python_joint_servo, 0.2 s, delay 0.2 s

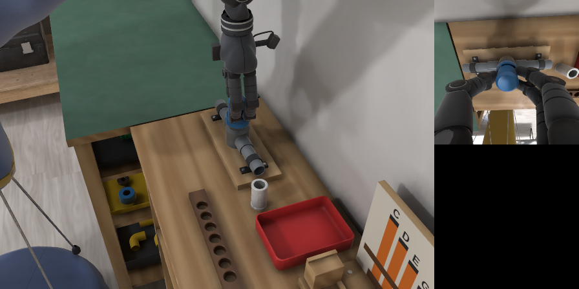R joints -39 136 36 127 -59 19 -87, 605 -314 893, 0 0 -100, -36 -93 0, 30, tips 0 -28 176, 15 26 178, -15 25 177. Torso joints 533. Camera 152 -950 1466, 40 64 -66, 83 -56 -3
arm.servo_j([-0.679, 2.367, 0.627, 2.223, -1.030, 0.332, -1.523])
arm.gripper.move(0.030)
arm.move_thumb(0.000, -0.028, 0.176)
arm.move_index(0.015, 0.026, 0.178)
arm.move_middle(-0.015, 0.025, 0.177)
torso.move(0.533)

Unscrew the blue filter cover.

arm.servo_j([-0.647, 2.391, 0.578, 2.229, -0.987, 0.336, -2.309])
arm.gripper.move(0.015)
arm.move_thumb(0.000, -0.005, 0.168)
arm.move_index(0.015, 0.008, 0.172)
arm.move_middle(-0.015, 0.009, 0.173)
